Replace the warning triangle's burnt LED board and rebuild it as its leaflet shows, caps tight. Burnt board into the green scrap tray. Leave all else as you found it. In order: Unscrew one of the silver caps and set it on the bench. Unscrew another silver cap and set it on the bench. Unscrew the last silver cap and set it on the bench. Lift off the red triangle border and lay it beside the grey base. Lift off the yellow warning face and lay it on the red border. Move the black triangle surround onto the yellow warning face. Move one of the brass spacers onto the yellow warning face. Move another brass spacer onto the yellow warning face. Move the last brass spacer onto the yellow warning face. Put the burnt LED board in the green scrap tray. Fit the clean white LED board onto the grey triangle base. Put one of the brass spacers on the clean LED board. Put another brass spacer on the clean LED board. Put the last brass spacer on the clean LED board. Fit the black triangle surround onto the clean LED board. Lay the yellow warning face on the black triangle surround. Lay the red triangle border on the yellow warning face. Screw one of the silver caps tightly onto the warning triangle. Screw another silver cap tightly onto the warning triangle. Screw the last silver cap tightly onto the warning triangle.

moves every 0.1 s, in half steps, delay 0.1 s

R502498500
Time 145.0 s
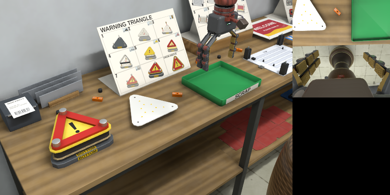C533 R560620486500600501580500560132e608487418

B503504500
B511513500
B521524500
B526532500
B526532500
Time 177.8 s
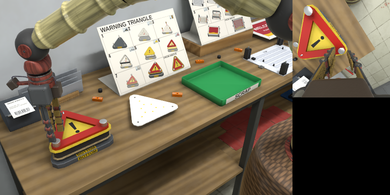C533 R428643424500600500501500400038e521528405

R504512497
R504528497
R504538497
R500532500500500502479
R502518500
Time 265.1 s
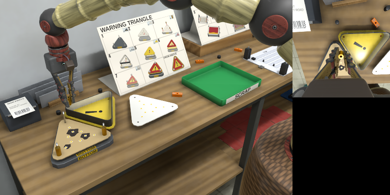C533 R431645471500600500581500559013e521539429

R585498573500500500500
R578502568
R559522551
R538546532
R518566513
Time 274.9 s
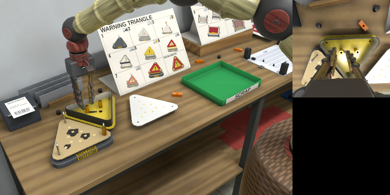C533 R441651482500600500581500558030e526538434

R532444452
R548472427
R558486409
R563496402
R561498404
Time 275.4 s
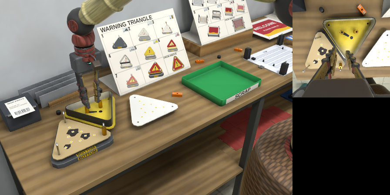C533 R453644462499600501581500558030e535520423

R555506418
R544514434
R528524461
R513528482
R505518495
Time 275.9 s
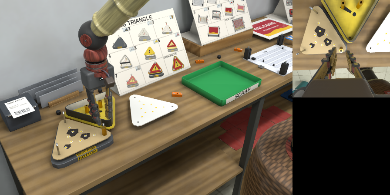C533 R462648448500600501581500558030e539514416

R502504500
hold
hold
R504508499
R504522501
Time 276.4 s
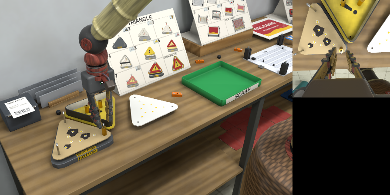C533 R462651448500600500581500558030e538516417

R504536501
R502538502
R504534499
R504524499500500500470
R502510500
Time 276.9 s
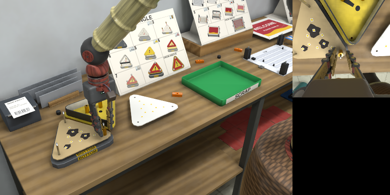C533 R462660448500600500581500558030e535520418

R502504500
hold
hold
hold
hold
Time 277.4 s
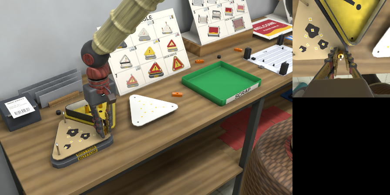C533 R462661448500600500581500558014e534522418

hold
hold
hold
hold
hold
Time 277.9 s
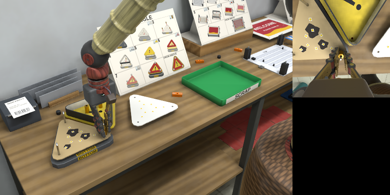C533 R462661448500600500581500558013e534522418

R502496500
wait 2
R502486500
R502472500
R502448500
R502434500
R502438500
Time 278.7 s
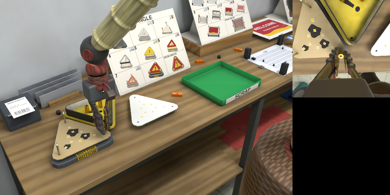C533 R461655448500600500581500558013e537517417

R502456500
R502476500
hold
hold
R501486506
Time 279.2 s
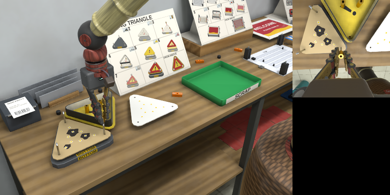C533 R461647448500600500581500558013e539514416

R500478514
R492480536
R487490557
R479496579
R477498591
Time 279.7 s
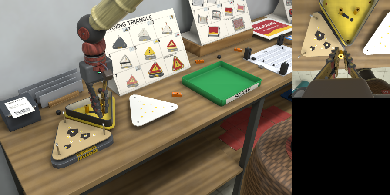C533 R459644457501600499581500558013e538517422

R478504587
R482512574
R490534548
R496554525
R501564506
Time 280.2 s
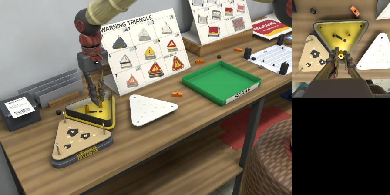C533 R454650476501600499581500558013e532528432

R502556500
R504540497
R504524499500500502517
R504510499
R504502499
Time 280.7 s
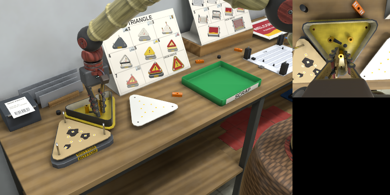C533 R454662476500600500581500558013e530534433

hold
hold
hold
hold
hold
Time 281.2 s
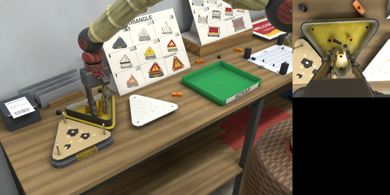C533 R454663476500600500581500558030e530534433

hold
R502480500502502502500
R502460500503504506500
R501432496504510510500
R503416491507516515484
R501420480510526525500
R501442467512534533500
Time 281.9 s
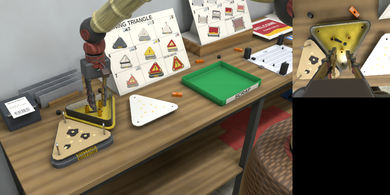C533 R454651476493600503585504552030e536524430

R501472455508538537500
R500488451505538540500
R500496449501538542500
R500496449499536545500
R501496447496534547500
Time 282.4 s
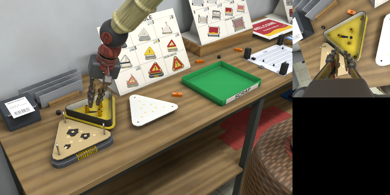C533 R453644465464592518592531523014e548510418

R501494449492534548500
R501494449488532549500
R499494443486530547500
R497496436485530541500
R499496433487534531500
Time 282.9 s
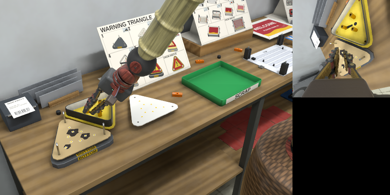C533 R452643450434570528570570491014e555510407

R501498435491536518500e483508450
R501496437493538507500e476504445
R504498439494538503500
R502500441497538505500
R503522449501538506500
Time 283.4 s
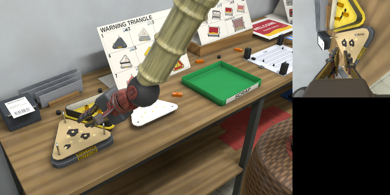C533 R451643435436564543555577467014e551510396

R503538457504538510500
R504558475506534509500
R504562489505526507500
R504552499505518505500
R504532501503510506500
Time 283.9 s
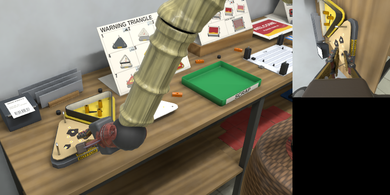C533 R452656426450558564536581454014e535524383

R504514499
hold
R502496500500500500500
R502496500
hold
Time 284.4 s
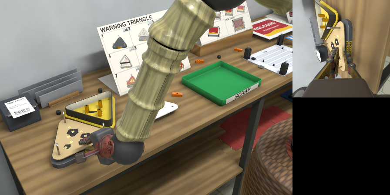C533 R452659426451557566533582454014e533527382

hold
hold
R501508504
R497518509498500500500
R496524513498500498500
R494520513498498498500
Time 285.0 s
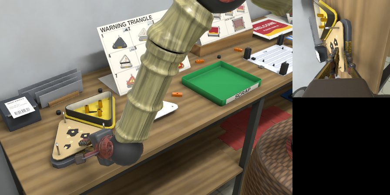C533 R451662426451557566533582453014e532528383

R494510511
R494502511
R495494509503500504500
R499494504508500509500
R500494502516500513500
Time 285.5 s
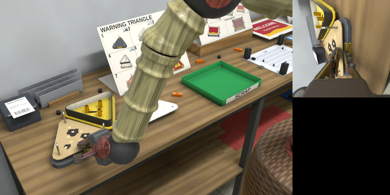C533 R449665430450557566533582454014e530532385

R502492500523500516500
R502492502526502520500
R500494502528500522500
R502496502528500522500
R502496500528500522500
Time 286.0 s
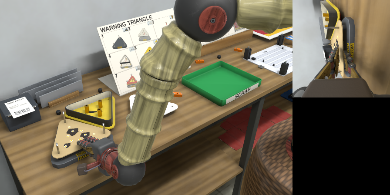C533 R449664430444537575521593470014e526542381

R502494500526500520500
R502494500523500518500
R502494502518500513500
R502496500512500510500
R502496500
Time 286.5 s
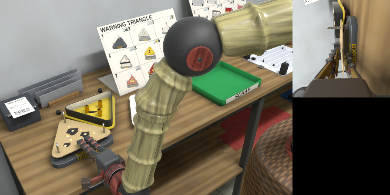C533 R449664430441510580505600492014e522558378

hold
hold
R502494500500500500486
hold
hold
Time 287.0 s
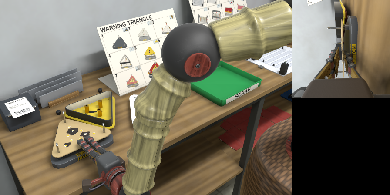C533 R449664430441508580503600493014e521559378

hold
hold
hold
R504496499
hold
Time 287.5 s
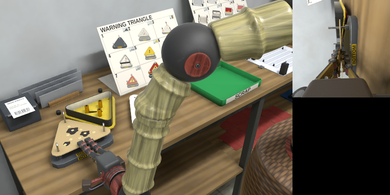C533 R449664430441508580503600493003e521559378

hold
hold
hold
hold
R502490500504500501500
R502482500507500505500
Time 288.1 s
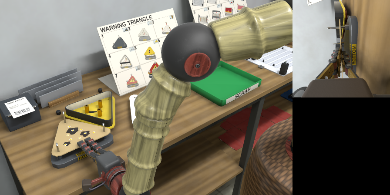C533 R449664430441508580504600493002e521559378

R502472500507500507500
R502464500507500507500
R502454500507500507500
R502450500507500507500
R502458500507500505500
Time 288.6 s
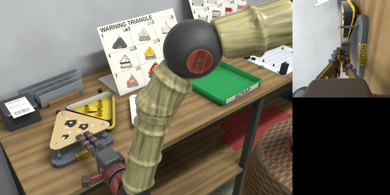C533 R449655430440500580498600499002e523556378

R502468500
hold
hold
hold
R504478501
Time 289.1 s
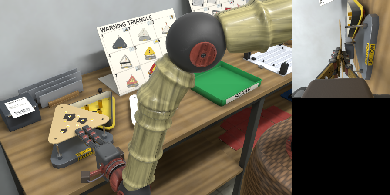C533 R448652430440498580498600501002e523554378

R509460505
R527446514500502500500
R547446526498506500500
R572460541496508499500
R590478552494510499500
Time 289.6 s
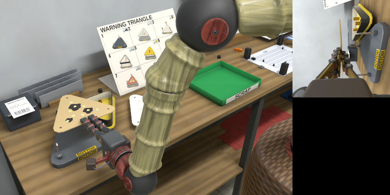C533 R457641435442500582499600499002e530541381

R601492558493510497500
R601492560493510497500
R601492558493510497500
R601492558494510499500
R601494558494512499500
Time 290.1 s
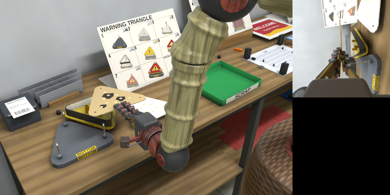C533 R483640450449508585501600491002e539532390

R601494558495512497500
R601494558495512497500
R601492558495512497500
R601492558494512499500
R601492558496512499500
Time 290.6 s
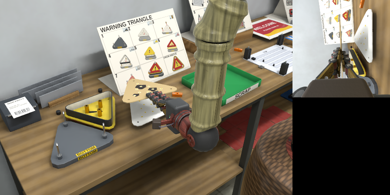C533 R509639465457515589503599485002e549525401

R603492558495512497500
R603492556495512497500
R601492556496512499500
R601494556498512498500
R601494558498514498500
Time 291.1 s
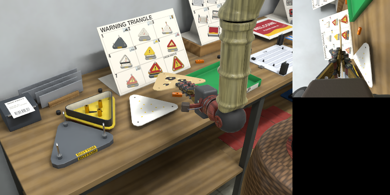C533 R536638480466520592504598480002e562521415

R603492558496514499500
R603492556495512497500
R603492556497512496500
R601494556498514498500
R601494558498514498500
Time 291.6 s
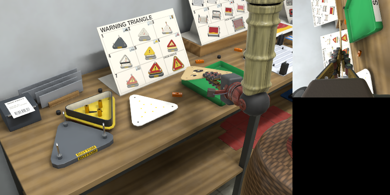C533 R562637495476524594503597476002e580517429

R601492558498512498500
R601492558498512498500
R599494560498514498500
R592498565495514497500
R576504578491512495500
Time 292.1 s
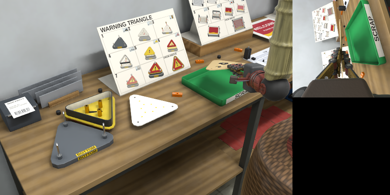C533 R588637511486528595503596472002e599514437

R559510587485510496500
R535514585483506497500
R513514577481502497500
R499510555486502498500
R495504531490502500500
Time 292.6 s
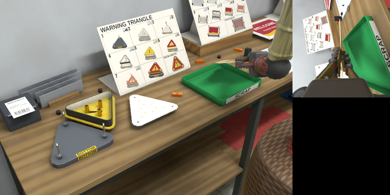C533 R597641532491541591504591459002e606511442

R496500511
hold
hold
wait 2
R497498496
R495498495
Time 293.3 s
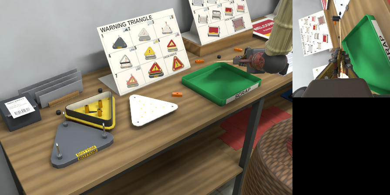C533 R596642533491543590503590457002e605511443

hold
hold
hold
R494506503
R487520508502498498500
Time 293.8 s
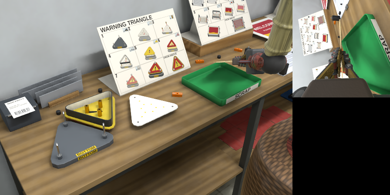C533 R595642533491543590503590457002e605512443

R480534512
R480538512
R487534504
R494526499500500500518
R499512496
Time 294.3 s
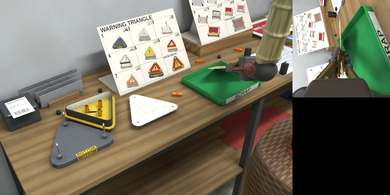C533 R591652536491543590505590457002e601520451

R502500498
hold
hold
hold
hold
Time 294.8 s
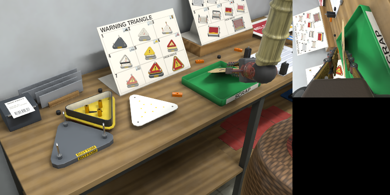C533 R592653536491543590505590457024e601521451

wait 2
R499498496496500501500
R501500494490500500500
R500508490482500499500
R502522487475500496500
R502536486469500495500
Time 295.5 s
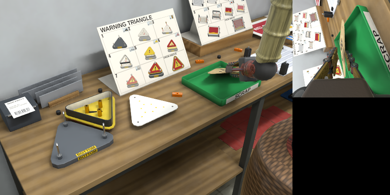C533 R592655535491552585505586448024e602517450

R502544486467500495500
R502542486469500497500
R502536487475500498500
R502516486482500499500
R501498480486500498500
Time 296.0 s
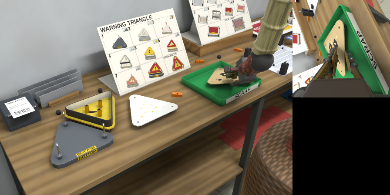C533 R592665533493571571507571430024e602517452

R502470475489500498500
R503450469494500499500
R503430471
R502422475
R501434484
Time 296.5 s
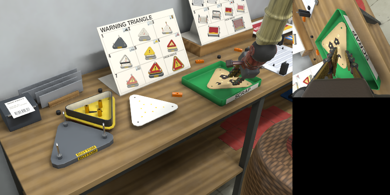C533 R593655526494576565507565424024e603504440

R500458490
R501480496
hold
hold
hold
